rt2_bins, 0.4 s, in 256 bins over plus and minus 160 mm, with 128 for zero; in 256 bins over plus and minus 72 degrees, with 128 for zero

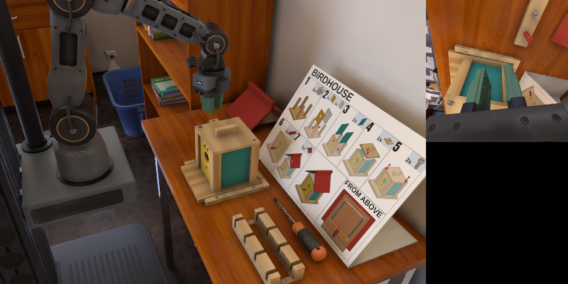R 438 -61 152, 0 0 -100, 92 40 0, 22. Base. Camera 82 -908 678, 32 75 -58, 92 -39 0

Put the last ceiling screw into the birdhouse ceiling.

0 150 154 107 128 128 191 195 128 128 128
